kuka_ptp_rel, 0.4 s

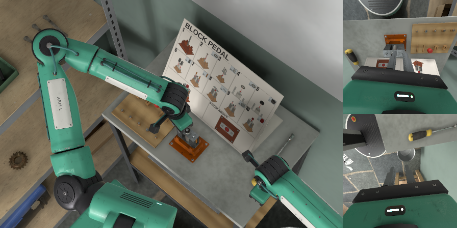R joints 122 41 -110 127 -69 78 -11, 425 -144 203, -1 1 -100, 100 0 -1, 29. L joints -52 132 55 129 107 -71 -121, 438 208 168, 0 -1 -100, 21 98 -1, 19. Torso joints 604. Base. Camera -24 -319 1857, 26 31 -91, 66 -75 -7

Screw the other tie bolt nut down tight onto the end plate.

R: PTP_REL {A1 -0.12, A2 -0.09, A3 -0.09, A4 0.01, A5 -0.16, A6 -0.12, A7 0.08}
L: PTP_REL {A1 2.64, A2 -2.26, A3 -3.87, A4 1.29, A5 -0.45, A6 1.30, A7 12.89}
SET_torso({t1 1.3})
